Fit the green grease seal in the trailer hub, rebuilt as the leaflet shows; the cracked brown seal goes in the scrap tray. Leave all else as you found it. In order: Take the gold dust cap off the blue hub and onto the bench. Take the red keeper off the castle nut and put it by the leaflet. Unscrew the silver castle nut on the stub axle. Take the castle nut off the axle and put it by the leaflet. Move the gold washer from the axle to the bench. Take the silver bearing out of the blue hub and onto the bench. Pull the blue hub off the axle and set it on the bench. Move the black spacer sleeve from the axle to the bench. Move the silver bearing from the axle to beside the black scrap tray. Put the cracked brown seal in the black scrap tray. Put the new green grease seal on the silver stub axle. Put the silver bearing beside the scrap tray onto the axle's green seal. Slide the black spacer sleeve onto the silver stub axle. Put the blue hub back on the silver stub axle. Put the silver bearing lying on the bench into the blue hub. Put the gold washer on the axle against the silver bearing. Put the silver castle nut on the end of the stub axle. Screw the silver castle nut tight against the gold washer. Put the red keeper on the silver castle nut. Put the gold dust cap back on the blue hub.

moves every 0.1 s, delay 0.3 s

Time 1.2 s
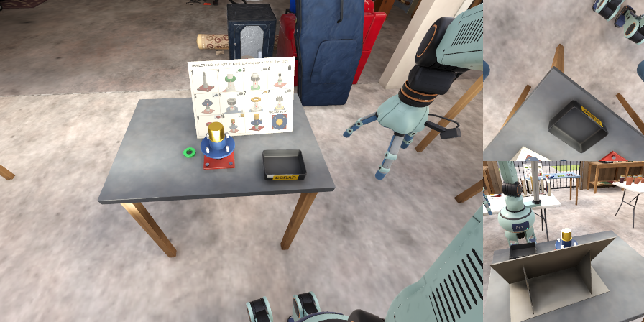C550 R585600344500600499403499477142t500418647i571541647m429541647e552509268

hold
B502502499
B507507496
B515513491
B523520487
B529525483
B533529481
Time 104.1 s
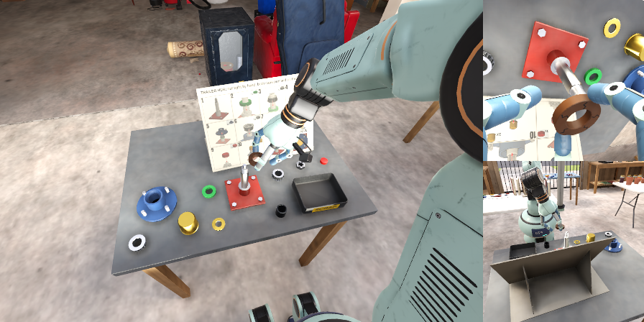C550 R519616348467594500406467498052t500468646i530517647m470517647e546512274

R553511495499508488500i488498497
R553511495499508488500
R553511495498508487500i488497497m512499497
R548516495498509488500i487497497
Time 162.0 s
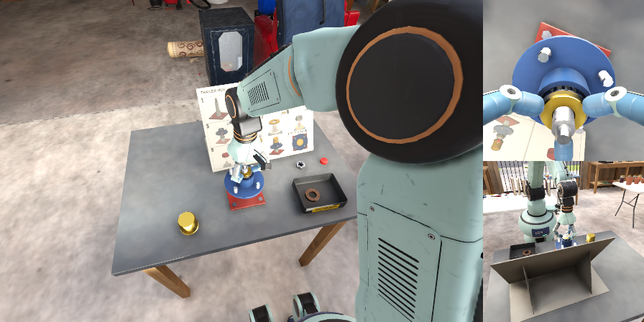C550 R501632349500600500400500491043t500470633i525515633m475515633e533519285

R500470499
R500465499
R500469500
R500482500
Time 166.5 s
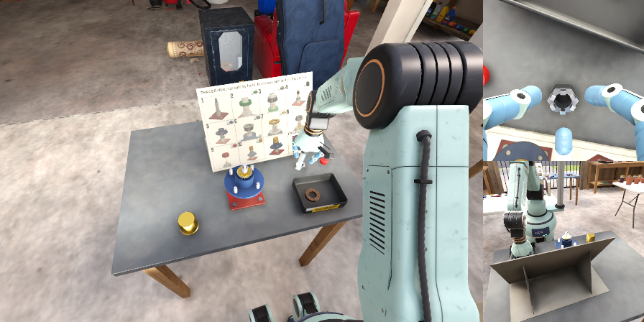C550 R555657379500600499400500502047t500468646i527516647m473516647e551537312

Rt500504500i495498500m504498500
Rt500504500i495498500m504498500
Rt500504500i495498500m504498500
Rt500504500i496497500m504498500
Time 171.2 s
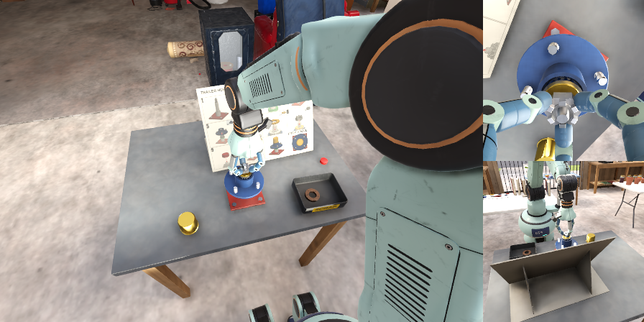C550 R501626349500600500528500404024t500479646i517510646m483510646e534517283

R499501500500553500500
R499501501500555501500
R499501501500555501500
R499501501499555501500
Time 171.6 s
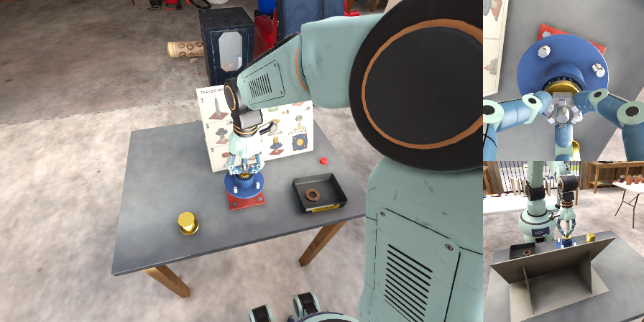C550 R501626349500600500485500401024t500479646i517509646m483510646e534517283

R500501501499555500500
R500501501500556500500i479489488m518487489
R500501500500555500500
R500501500500555501500
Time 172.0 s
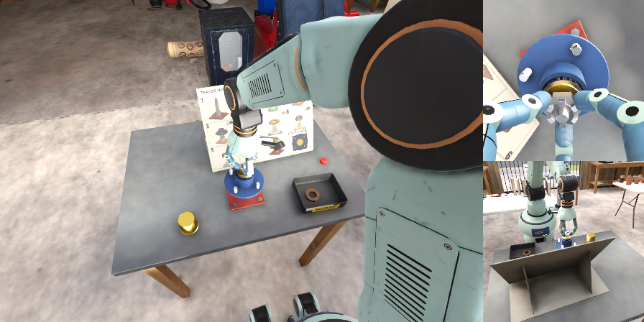C550 R500626349500600500412500452024t500479646i517509646m483510646e534517283

R500501501500555501500
R500501501500554500500
R500501501500555500500
R500501500500556501500
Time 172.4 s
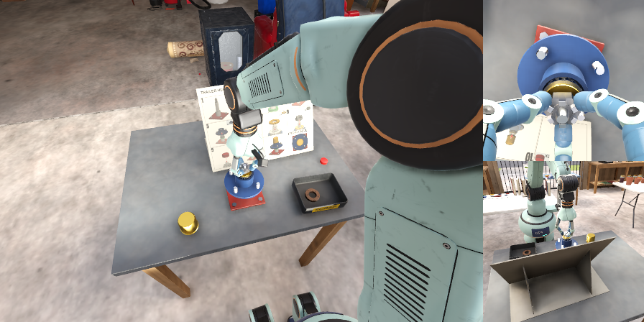C550 R500626349500600500405500533024t500479646i517510646m483510646e534517283

R501501500500555501500
R501501500499555500500
R500501500499554500500
R500501500500555501500
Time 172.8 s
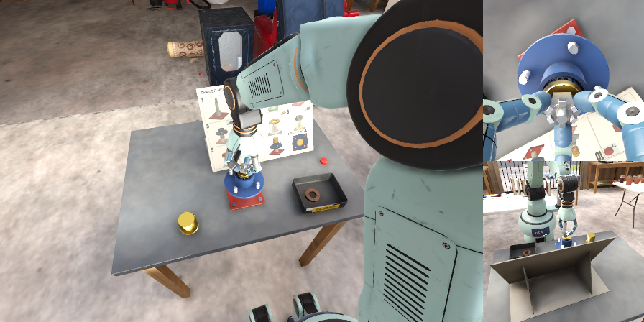C550 R500626349500600500451500587024t500479646i517510646m483510646e534517283

R500501500501555501500
R500501500500554500500
R500501500500555500500
R500501499500555500500
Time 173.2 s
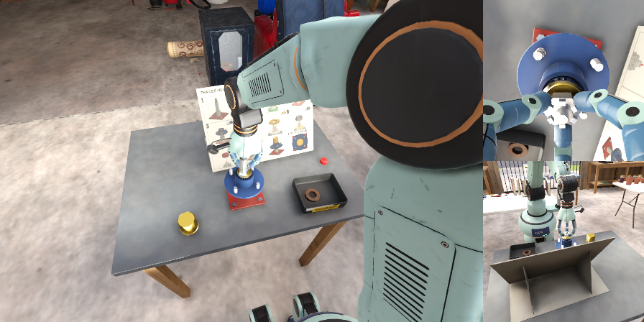C550 R501626349499600500530500595024t500479646i517510646m483510646e534517283

R500501499500554501500
R500501500500554501500
R500501499500555500500
R499501499500554500500
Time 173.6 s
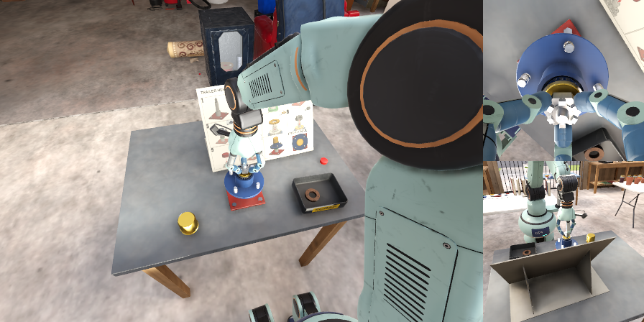C550 R501626349500600500590500543024t500479646i517510646m483510646e534517283

R499501500500555500500
R499501500500553500500t500512495i484491492m514490493
R499501500500540500500t500504499i494497498m505497498
R499501500500525501500t500499500i501500500m499500500
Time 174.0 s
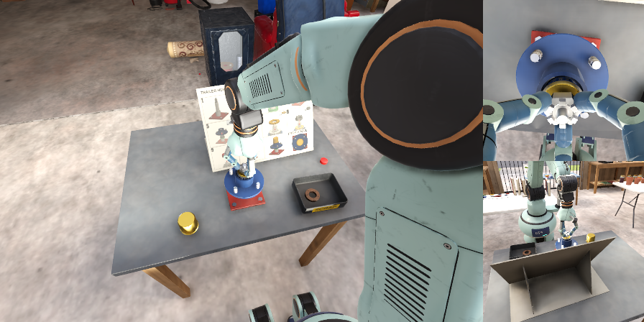C550 R501626349500600500593500464024t500479646i517510646m483510646e534517283

R499501500500512501500t500497500i503501500m497501500
R500502500500504500500t500495500i504502500m496502500
R500501500t500492500i507505500m493504500
Rt500495500
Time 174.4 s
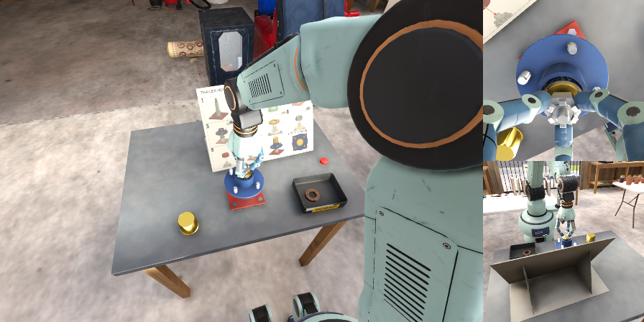C550 R501626349500600500562500422028t500478646i519510647m482511646e534517283

Ri504503500
R500500500500496500500
R500500500500476500500
R500500500500456500500
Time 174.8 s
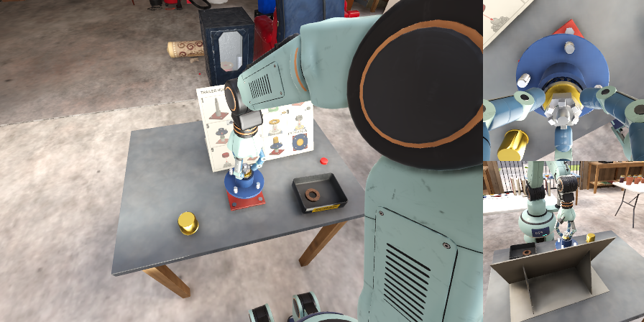C550 R501627349500600500561500421042t500471646i525515647m475514646e534517283

R500500501500447500500t500500501
R500500501500445500500
R500500500500444500500
R500500500500444500500
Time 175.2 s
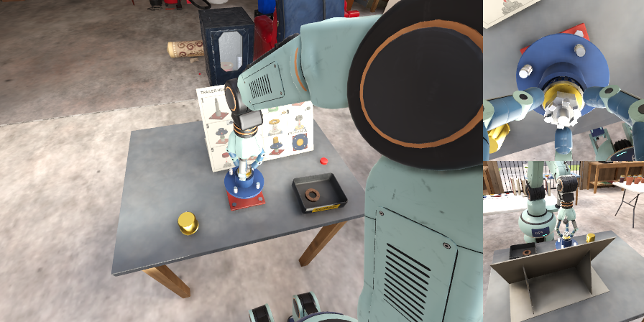C550 R501627349500600500589500455043t500471646i526515647m474515646e534517283

R500500500501445500500
R500500500501445500500
R500499500500445499500
R500499500500445499500
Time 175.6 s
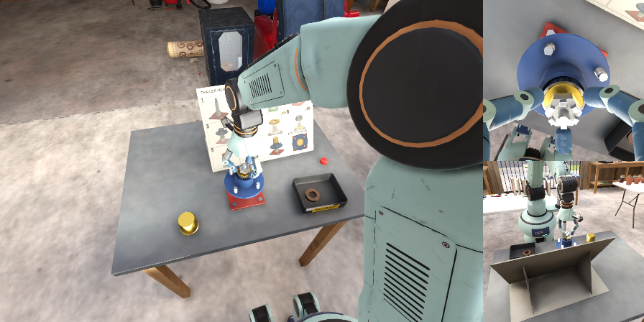C550 R501627349500600500593500537043t500471647i526515647m474515646e534517283

R500500500500444500500
R500500500500444500500
R500500500500445499500
R500500500500445499500
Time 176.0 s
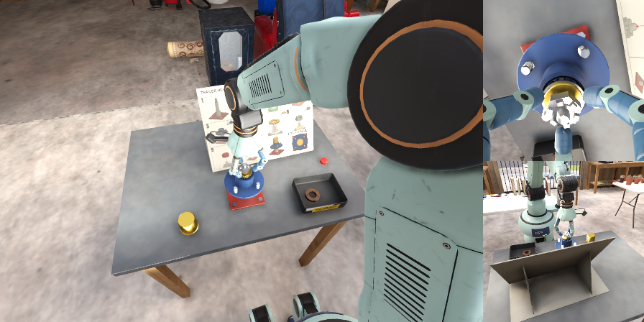C550 R501626349500600500535500594043t500471647i526515647m474515646e534517283

R500500500500444500500
R500500500500444500500
R500500500500445499500
R500500500500445499500
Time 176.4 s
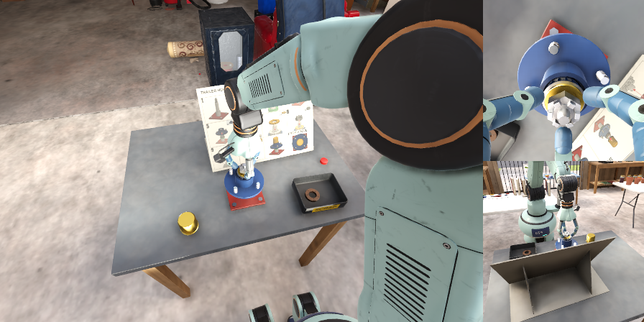C550 R501626349500600500454500589043t500471647i526515647m474515646e534517283

R500500500500445500500
R500500500500444500500
R500500500500444499500
R500500500500445499500
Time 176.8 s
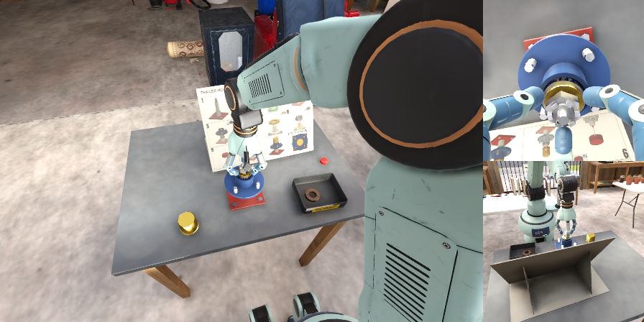C550 R501626349500600500403500526043t500471647i526515647m474515646e534517283

R500500500500445500500
R500500500500446500500t500506500i495497500m504498500
R500500500500456500500
R500500500500467500500t500506500
